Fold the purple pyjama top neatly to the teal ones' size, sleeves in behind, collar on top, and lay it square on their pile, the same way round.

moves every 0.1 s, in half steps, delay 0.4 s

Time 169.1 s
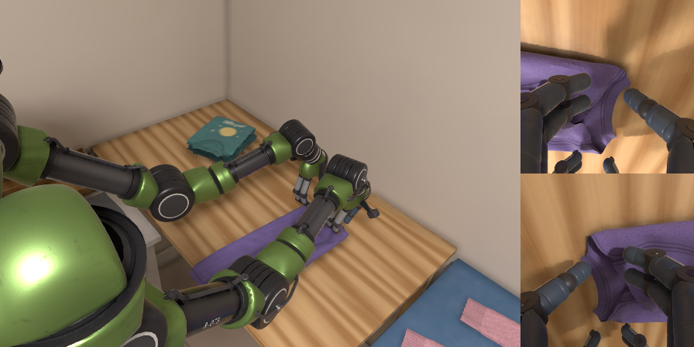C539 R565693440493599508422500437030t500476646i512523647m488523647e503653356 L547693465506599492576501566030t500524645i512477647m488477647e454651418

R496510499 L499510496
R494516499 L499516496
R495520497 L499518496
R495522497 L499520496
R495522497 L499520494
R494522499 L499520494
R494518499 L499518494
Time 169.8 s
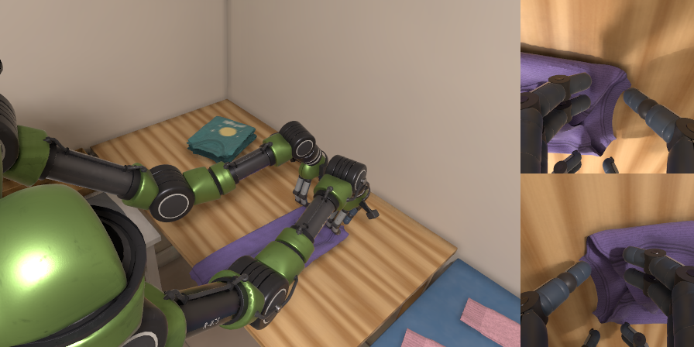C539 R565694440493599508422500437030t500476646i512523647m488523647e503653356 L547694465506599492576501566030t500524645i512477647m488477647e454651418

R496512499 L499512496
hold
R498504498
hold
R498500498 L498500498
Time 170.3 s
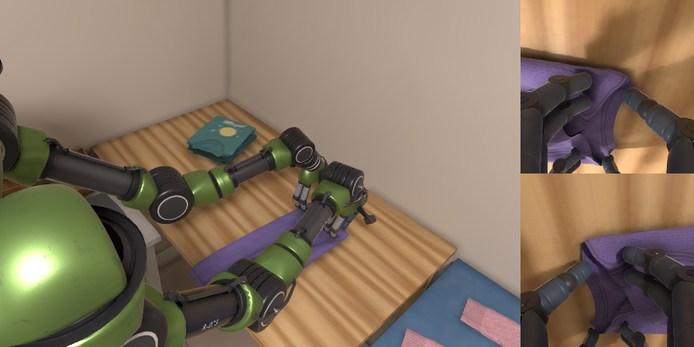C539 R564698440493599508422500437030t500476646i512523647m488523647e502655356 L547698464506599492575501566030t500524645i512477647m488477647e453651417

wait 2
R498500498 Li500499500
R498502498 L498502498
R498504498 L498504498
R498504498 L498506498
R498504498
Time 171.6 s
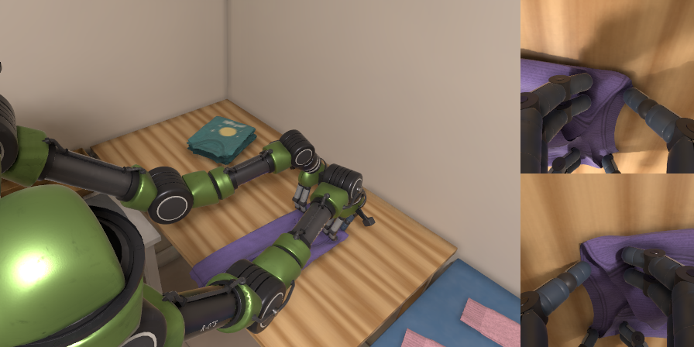C539 R564700440493599508422500437029t500476646i512522646m488523647e502655355 L547700464506599492575501566030t500524645i512478646m488478647e453651417

Rt500513496i500492498m500490497 L495506495t500487496i500509498m500511497
R493506495t500522491i500484495m500483494 L493506495t500477490i500517495m500519494
Rt500529484i500476491m500476490 L493506495502500498500t500471485i500523491m500524490
R495504495t500523487i500479492m500480492 Lt500477487i500520492m500520491
R495502495t500513494i500486495m500487495 L495502495t500488495i500513496m500513496
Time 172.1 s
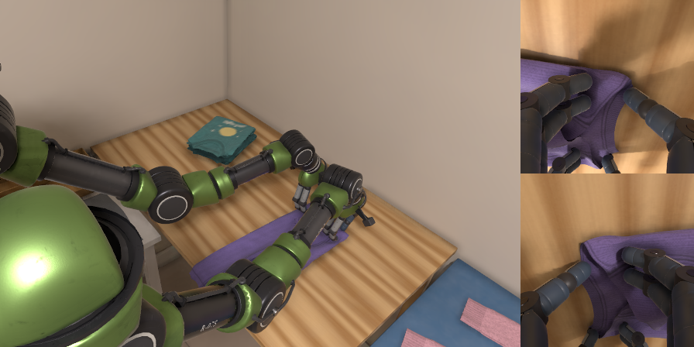C539 R564700440493599508422500437029t500476645i512522646m488522647e502655355 L547700464506599492575501566029t500524645i512478646m488478646e453651417

R493502493t500514494i500486495m500486495 L493504495t500487495i500514495m500513495
Rt500515492i500486494 L493504495t500487494
R495506495t500517491i500484493m500485493 L493506495t500484492i500516493m500515493
R495506495m500484493 L493506495
R493506495 L493508495i500517493m500516493
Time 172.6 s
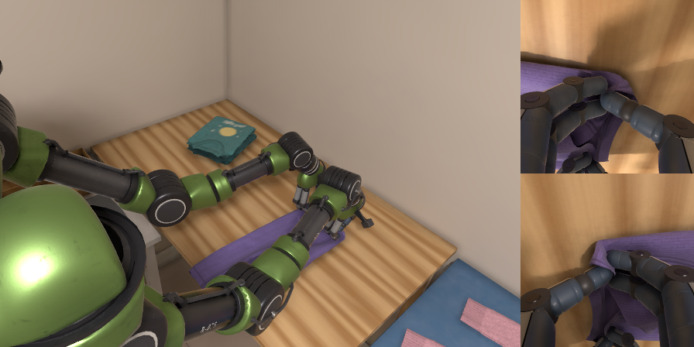C539 R563701439493599508422500437000t500496638i512508642m488507642e501656355 L546701463507599492575500566000t500503637i512492642m488494641e452653416

R493506493t500518490 L493508493t500484491i500517492m500516492
R493508493i500484492m500484492 L493508493t500483491m500517492
R493508493i500483492 L493508493t500483490i500518492
L493508493
Lt500482490
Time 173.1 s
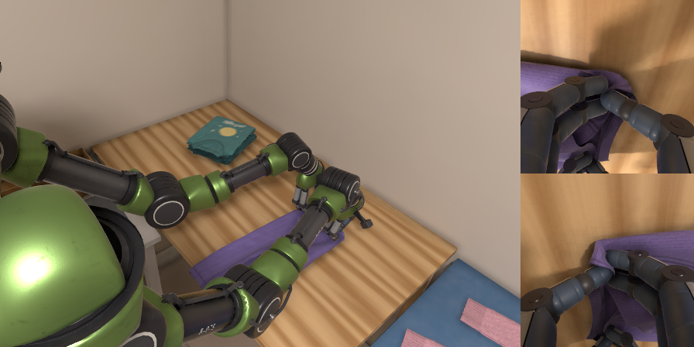C539 R562701438493599508422500437000t500495639i512507643m488506643e501657354 L546700463507599493575499566000t500503639i512492643m488495643e451654416

hold
L495510497i500518491m500517491
hold
R497506496
L495508497
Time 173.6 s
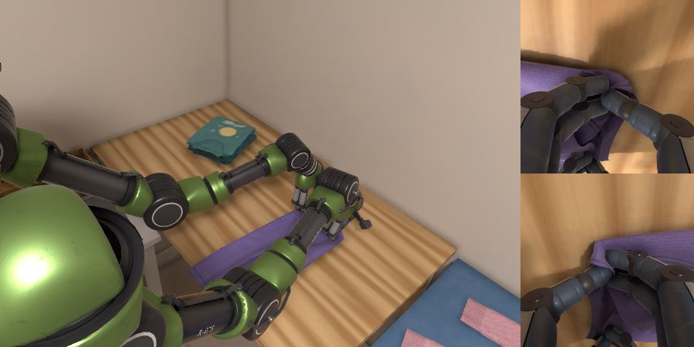C539 R562701438494599508422500437000t500495639i512507643m488506643e500658353 L545700462507599493575499566000t500503639i512493644m488496643e451655415

hold
Rm500483492
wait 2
R497504496t500519489 L495506497
R497500496 L495502497
R497492494 L495494497
R495482495m500483491 L493484497
R495474495t500520489i500483491 L493474495t500481489
R495466495i500482491 L493468495498500500500
R493462493 L491464495
R493462493 L491464493i500519490m500518490
R492464491t500520488m500482491 L489464494i500519490
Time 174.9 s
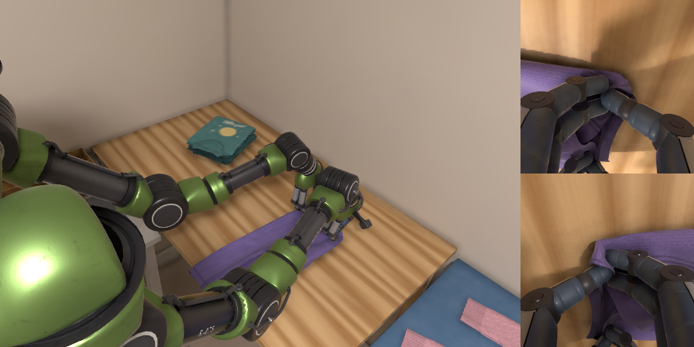C539 R561700437493599508422500437000t500496640i512507644m488506644e500658353 L544700462507599492575500566000t500503640i512492644m488496644e450655415

R490464492 L488464492
R490466490i500481490m500482490 L488464492
R488466488m500481490 L488466490
R488468488 L488466490
R488468490 L488468490
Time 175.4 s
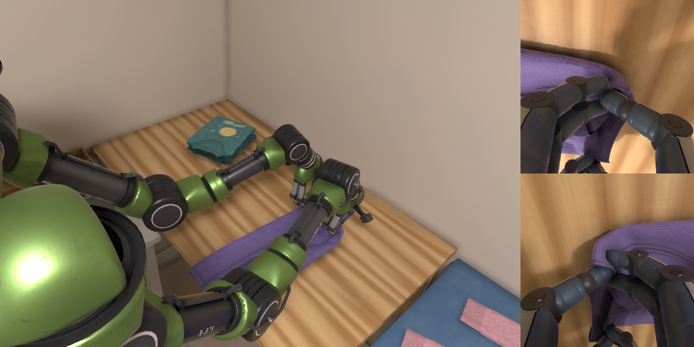C539 R560693436493599508422500437000t500496640i512508644m488506644e500658353 L543693461507599492575500566000t500502639i512493644m488495644e450656415

R490474492 L488474492
R493480493 L491482493
hold
L497494496
hold
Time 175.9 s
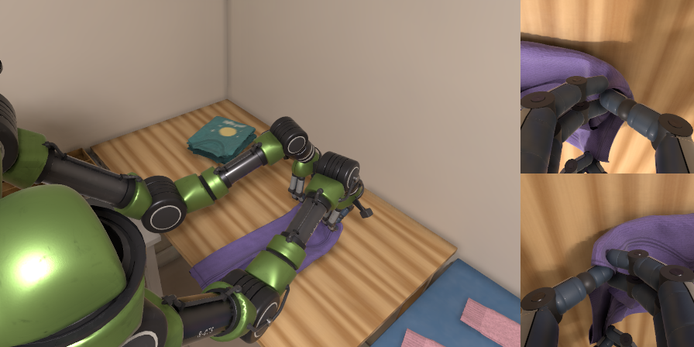C539 R558687435493599508422500437000t500496640i512508644m488506644e499659353 L541687459507599492575500566000t500502639i512493644m488495644e450656415

R498498498
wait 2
R497496496502500500500 L496496499
R495494495504500499500 L495494497499500496500
R493490493506500497500 L491490493501500494500
R488486490507500495500 L488486490505500491500
R486480488508500490500 L483480487507500491500
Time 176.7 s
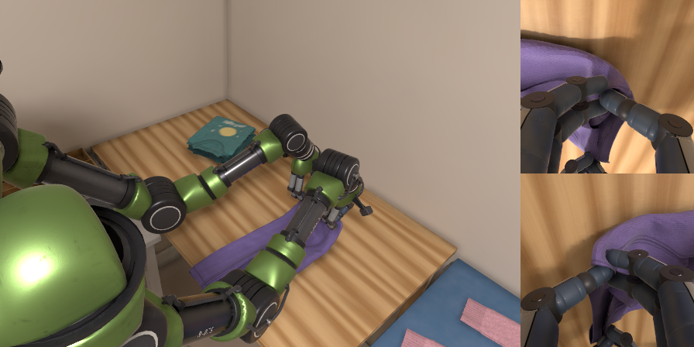C539 R558685434493599508422500437000t500496640i512508644m488506644e499659353 L540685459507599492575500566000t500502639i512493644m488495644e449657415

R481476485510500488500 L479474485510500488500
R477470482512500486500 L474468480512500486500
R472466478513500483500 L472464477515500483500
R470462477515500481500 L469460473515500483500
R467462475515500481500 L467460473517500481500
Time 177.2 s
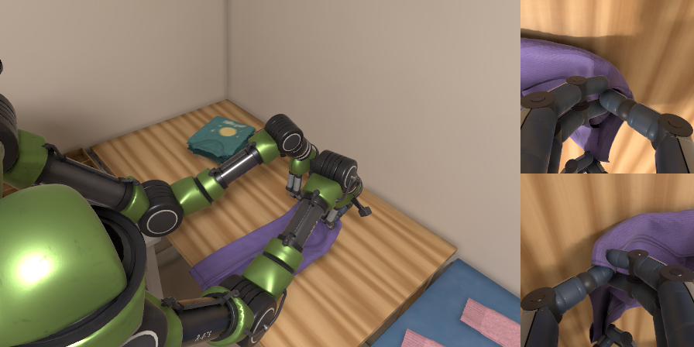C539 R557684433495599512422504437000t500496640i512508644m488506644e498661351 L539684458511599493575497566000t500502639i512493644m488495644e447659413

R467464473517500481500 L465460472517500481500
R465466472517500481500 L463462472517500481500
R465466472517500479500 L462464470517500481500
R463466472515500479500 L462466470517500481500
R462470470515500479500 L460470468517500481500
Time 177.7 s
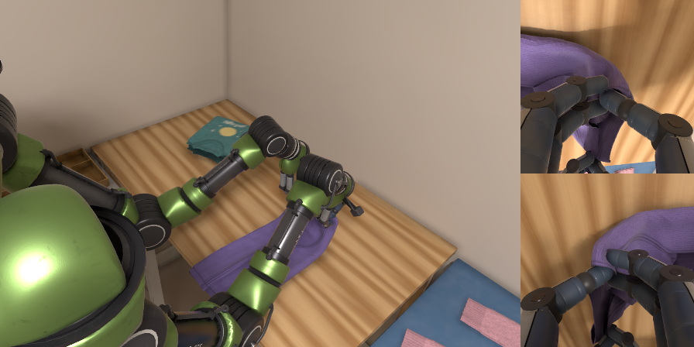C539 R552677430506598520423518438000t500496640i512508644m488506644e492667345 L534677454521598502574483565000t500502639i512493644m488495644e440666408

R462472468517500479500 L460472468517500481500
R462476466517500479500 L458474467517500479500
R460478466517500479500 L457476465519500479500
R458480467517500479500 L455478463519500479500
R457484465517500479500 L455482463519500480500
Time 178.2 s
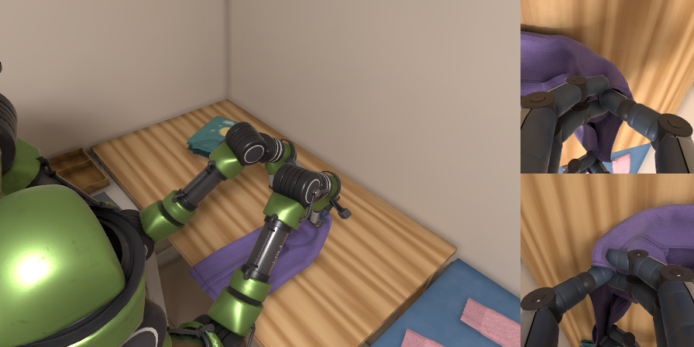C539 R546671425519593530427534441000t500496640i512507644m488506644e484674337 L528671449533593513571466562000t500502639i512493644m488495644e431673402

R455486465517500479500 L455486461517500481500
R455490463517500479500 L455488461517500481500
R455492465519500479500 L453492461517500481500
R455496463519498479500 L453494461517500479500
R455498463517500479500 L453498461517502481500
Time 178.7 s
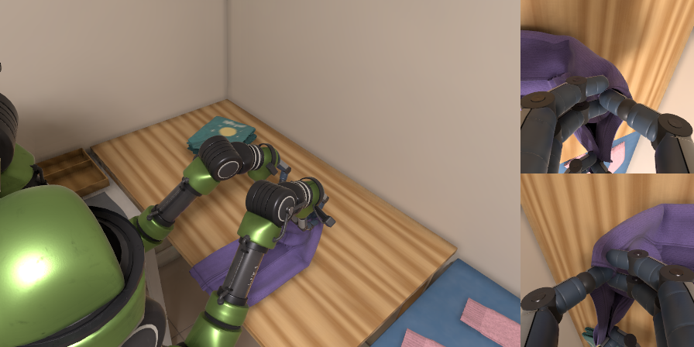C539 R539667419531586540433550446000t500496640i512507644m488506644e476680327 L520666443545586524565450557000t500502639i512493644m488495644e419679395

R455500463517500479500 L453500461517502481500
R455502465515500481500 L453504461517500481500
R455506465515500481500 L453506461515500483500
R457510465513500483500 L455510461513500483500
R457512465513498483500 L455510463513500483500
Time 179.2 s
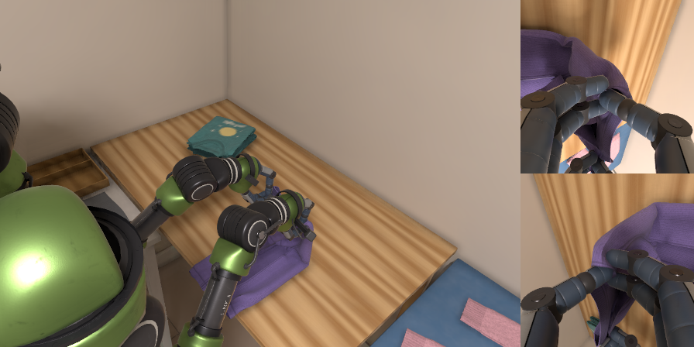C539 R531666412542576550441565452000t500496640i512507644m488506644e466684312 L512665436556576533558436551000t500502639i512493644m488495644e404684389

R457514465513498483500 L455514463513500483500
R458516467513500483500 L455518465513500483500i500520490
R458518467511500484500 L455522465514500485500
R460520468511500484500 L457524465514500485500
R460524468511500484500 L459524464514500485500m500519490
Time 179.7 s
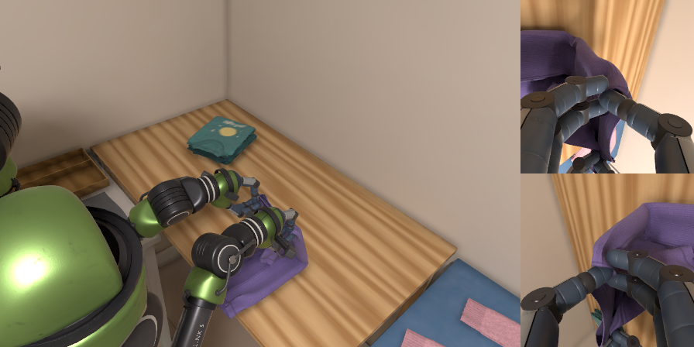C539 R523667406551565556449575459000t500497640i512507644m488506644e459685297 L504666429564566540550425544000t500501639i512493644m488495644e386685384

R462526468514500485500 L460526466514500485500
R462528470512500486500 L462528466514502485500
R463528472512498486500 L462530468512502486500t500482489
R463530472510498486500 L462532470512502486500
R465532472510500486500i500481490 L464534470510500488500
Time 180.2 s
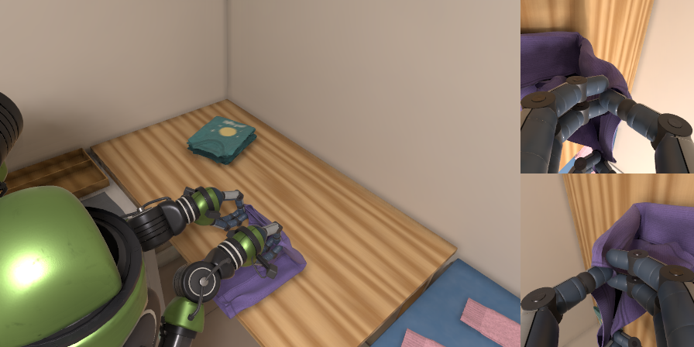C539 R516670400557555561457583465000t500497640i512507644m488506644e455683282 L496669423570556545542417537000t500501639i512493644m488495644e369683382

R467532473510500488500 L465536472510500488500
R469534475510500488500 L467534471510500488500
R472532478510500488500 L469534475510500488500
R474528480508500490500 L474528478508500490500
R479522483507500491500 L479524481508500490500
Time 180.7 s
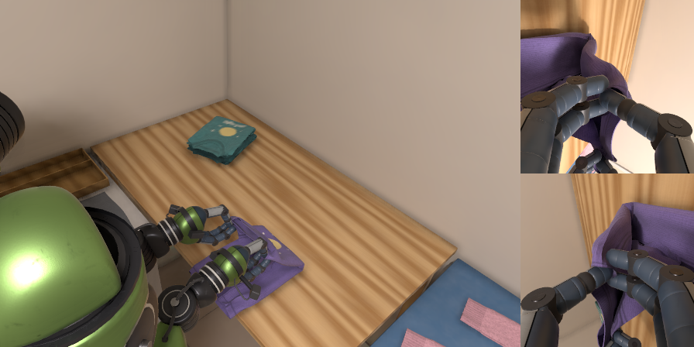C539 R509675395561545565465589471000t500497640i512507644m488506644e456680269 L489675417574546549535411530000t500501639i512493644m488495644e356679384

R482518487505498493500 L483518485
R486514490 L486514488505500495500
R491510493504500497500 L491510493
hold
hold
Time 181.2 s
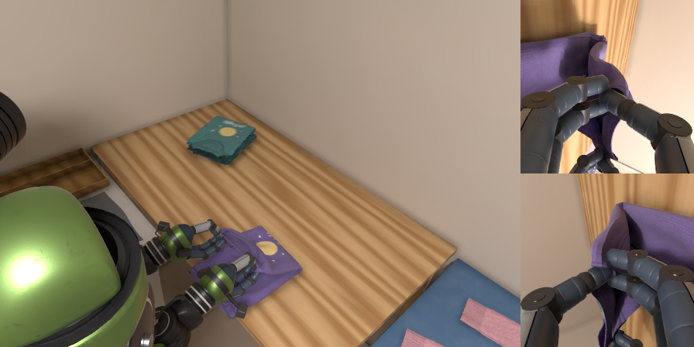C539 R504681391564537567471593477000t500497640i512507644m488506644e458678263 L483681413577537551528407525000t500501639i512493645m488495644e350676388

hold
hold
hold
hold
R500500500
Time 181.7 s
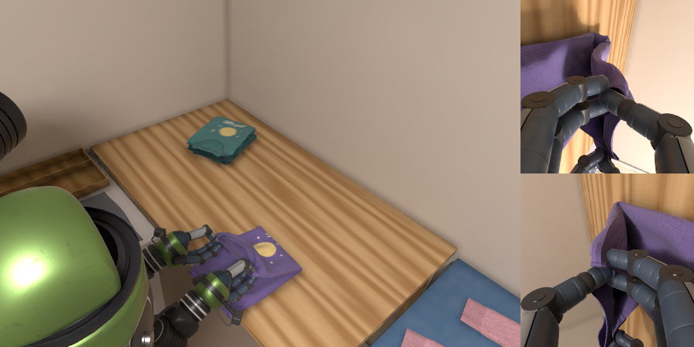C539 R503683389565534568473594479000t500497640i512507644m488506644e459677261 L482683411578535552526406523000t500501639i512493645m488495644e348676390

L500500500
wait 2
R498502498 L500502498
R495504497500500498500 L497504496502500498500
R493508495502500498500 L493508493
R488512492503500495500 L488510492503502495500
R486516488505500495500 L486516488505502495500
R483520485505500493500 L483520487505500493500
R481522483505500493500 L483522485505500493500
R480524481505500493500 L481522485507500493500
